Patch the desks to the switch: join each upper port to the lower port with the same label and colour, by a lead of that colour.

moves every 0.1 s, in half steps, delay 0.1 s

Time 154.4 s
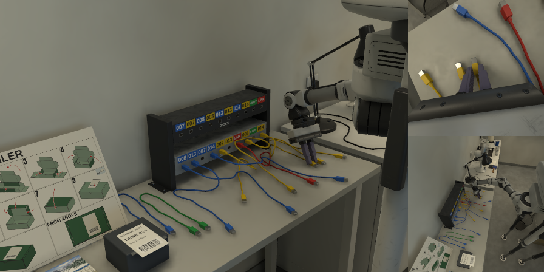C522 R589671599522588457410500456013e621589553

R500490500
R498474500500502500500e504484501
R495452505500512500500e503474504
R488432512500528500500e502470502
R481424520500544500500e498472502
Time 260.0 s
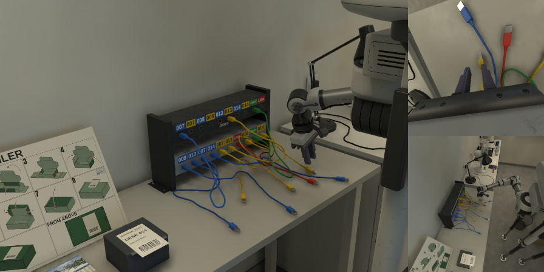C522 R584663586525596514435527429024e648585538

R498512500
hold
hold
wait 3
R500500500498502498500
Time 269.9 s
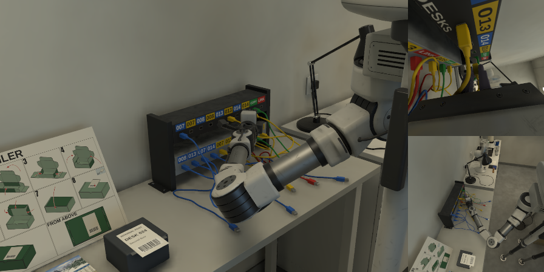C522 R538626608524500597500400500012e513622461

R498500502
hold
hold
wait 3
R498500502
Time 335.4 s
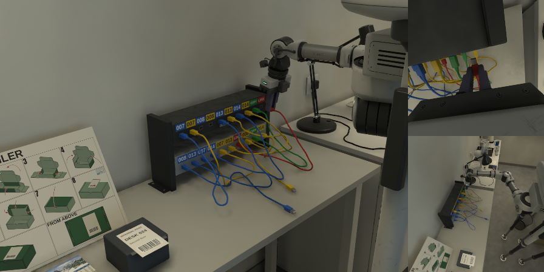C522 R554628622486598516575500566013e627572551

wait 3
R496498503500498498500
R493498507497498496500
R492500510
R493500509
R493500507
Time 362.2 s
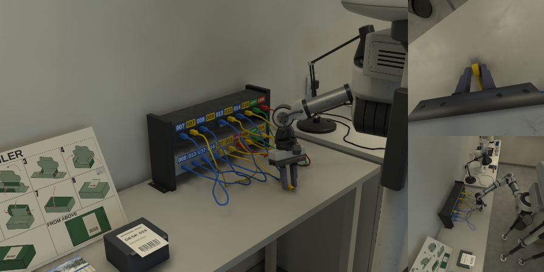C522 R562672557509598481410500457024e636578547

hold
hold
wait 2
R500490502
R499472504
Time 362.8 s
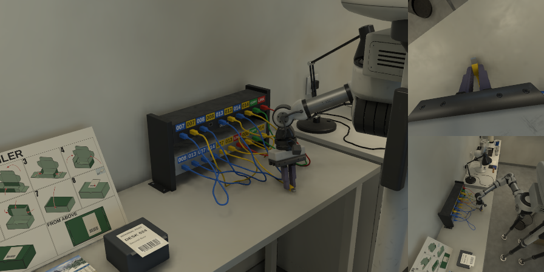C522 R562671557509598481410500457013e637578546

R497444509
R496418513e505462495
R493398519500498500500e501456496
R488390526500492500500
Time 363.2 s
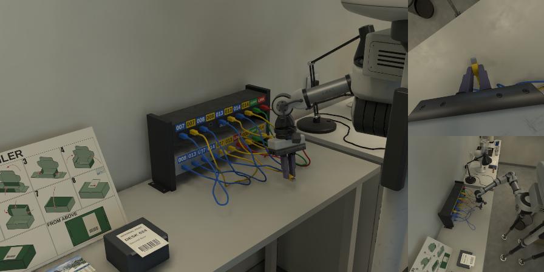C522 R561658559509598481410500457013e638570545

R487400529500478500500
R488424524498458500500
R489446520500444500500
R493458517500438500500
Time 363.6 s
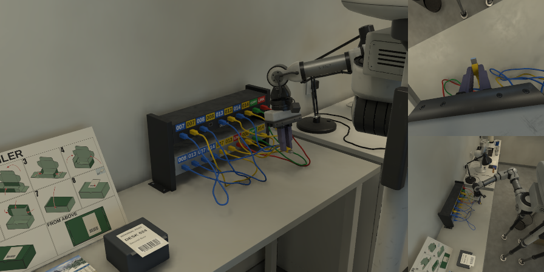C522 R559638565512598483421499438013e634561546

R493464516500436498500
R491464516500438500500
R490464514500438500500
R490464514500438500500
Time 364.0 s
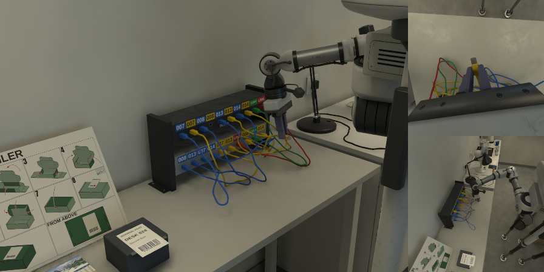C522 R557630568519598491458500409013e630557547

R488464512500438500500
R486464511500438500500
R483466509500436500500
R479466506500436500500
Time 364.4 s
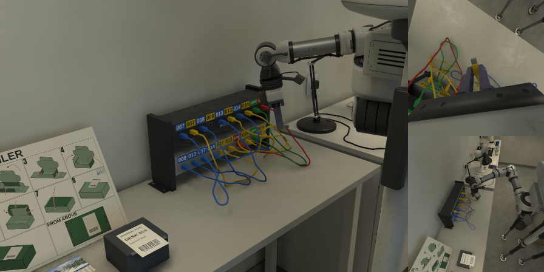C522 R555622571521598500504500400013e628553548

R474470501500438500500
R471474497500438500500
R467480496500438500500
R462486494500438500500
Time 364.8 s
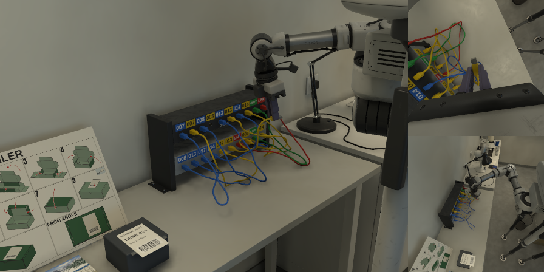C522 R549616571518598510549500413013e625551548

R460492493500438500500
R461496495500438500500e487514508
R461498497500438502500
R461500497500436502500
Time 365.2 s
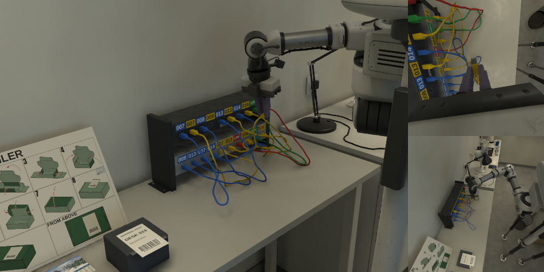C522 R539615570511598518586500449013e622554550

R461502497500436500500
R459504499500438500500
R459506499500438500500
R462508501500438500500
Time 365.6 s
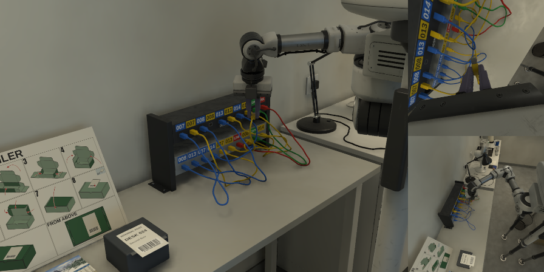C522 R532615570502598521599500488013e620556552

R462510503500438500500
R462514503500438500500
R460518505500438500500
R459524507500438500500
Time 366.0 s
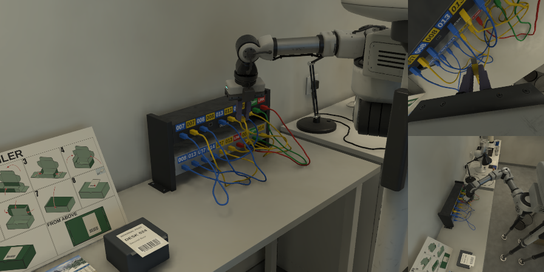C522 R523618570493598520594500534013e617561554

R456530516500446500500
R451538523500462500500
R456536528500478500500
R466524526
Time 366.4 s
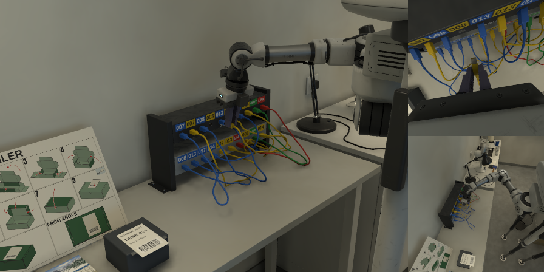C522 R513625574487598516577500564013e610567556

R476510524
R481504521
R487502517
R490500510
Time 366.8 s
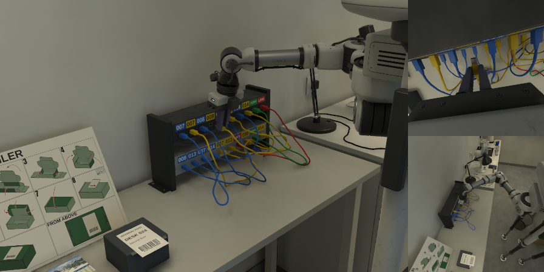C522 R508627579486598515575500566013e605568557

R495500505
R498500502
hold
hold
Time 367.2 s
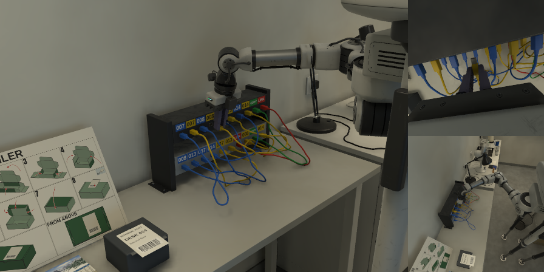C522 R507627580486598516575500566013e604568558

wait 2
R496500503500498498500
R493498507500496498500
R492498510
R493500509
R495500505
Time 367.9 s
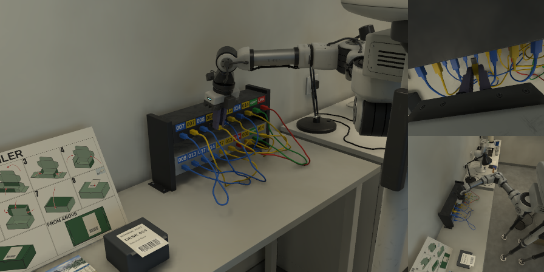C522 R506627582487598515574500567013e602568558

R495500505
R493500507
R493500507
R493500507
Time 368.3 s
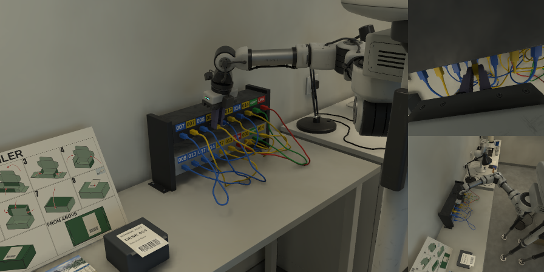C522 R505627583487598515574500567013e601568558

R493500507
hold
hold
hold
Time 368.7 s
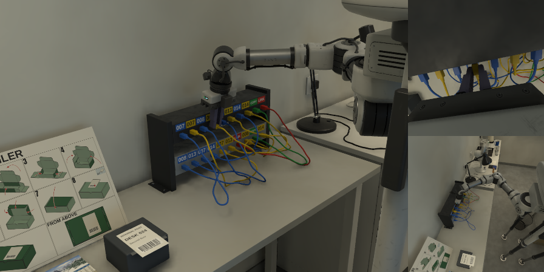C522 R504627584487598515574500567013e600568558

R492500512
R485500517
R481500520
R480500524
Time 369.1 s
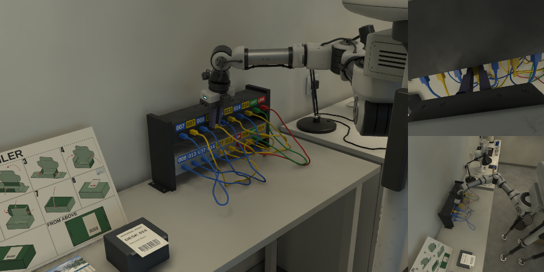C522 R503627585488598513574499567013e597568558

R483500519
R485500519
hold
hold
R490500510
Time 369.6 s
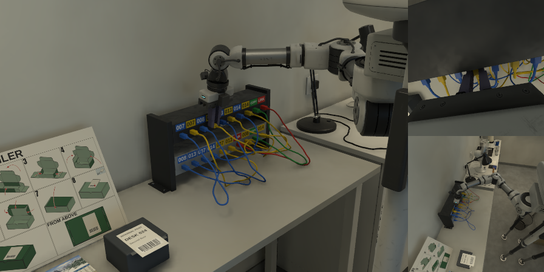C522 R503627585489599513574499567013e596568558

R497500505
R500500500
hold
R500498500
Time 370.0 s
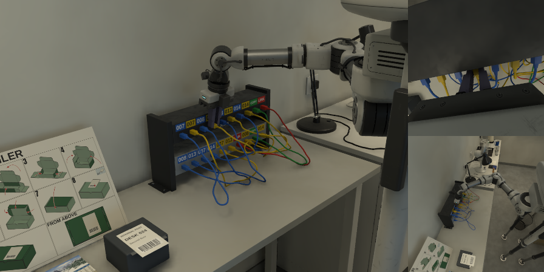C522 R503627585487598515574500567013e598568558

hold
hold
R502498500500500500511
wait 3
R502494498
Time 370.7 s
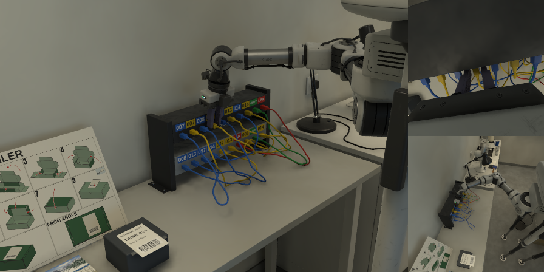C522 R503627585487598515574500567024e598568558

R503480495
R510458488
R520436476e523472494
R532422462e537470492
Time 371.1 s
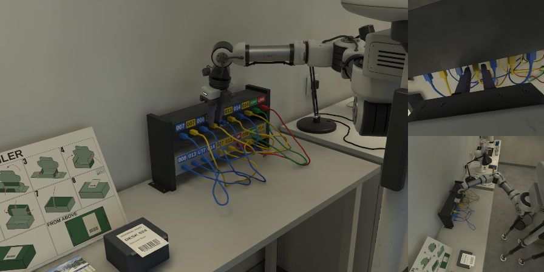C522 R505621583487598515574499567024e601564557

R548418451e550460485
R557430441
R564452436
R570482433
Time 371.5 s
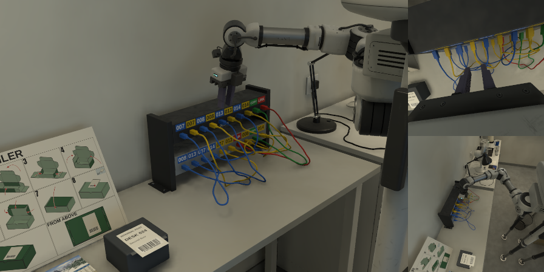C522 R515605572487598516574499567024e614556554

R575510430498500502500
R572530433
R561538441
R545538454
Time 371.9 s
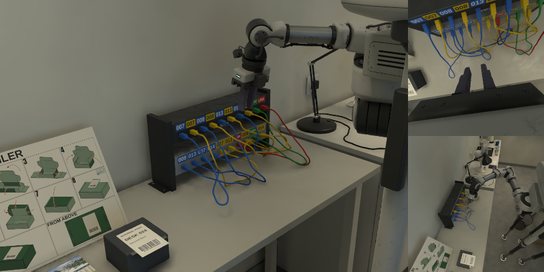C522 R530607558486598516574500567024e630558548

R533532468
R525524477
R517516483
R512512488
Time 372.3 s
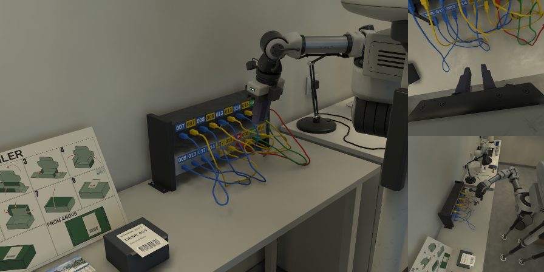C522 R537613551486598515574500567024e635561546

R509510492
R505506495
hold
hold
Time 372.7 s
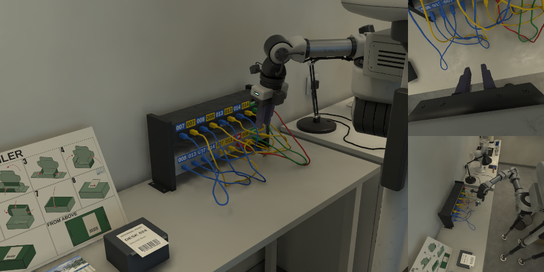C522 R539615550486598515574501567024e637561545

hold
hold
hold
hold
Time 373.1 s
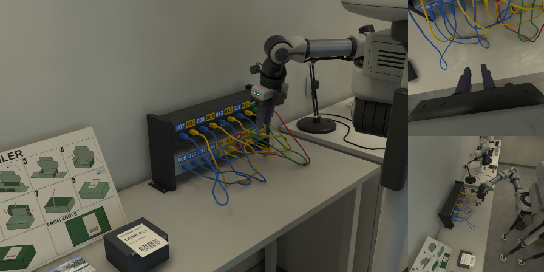C522 R539615549486598515574501567024e637561545

hold
hold
hold
hold
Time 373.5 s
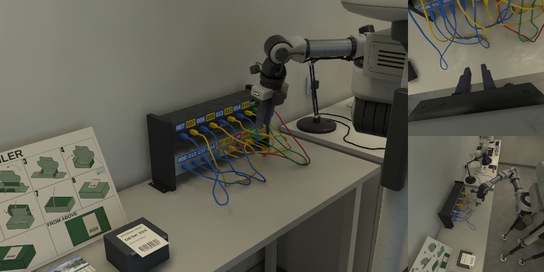C522 R539615549486598515574501567024e637561545

done
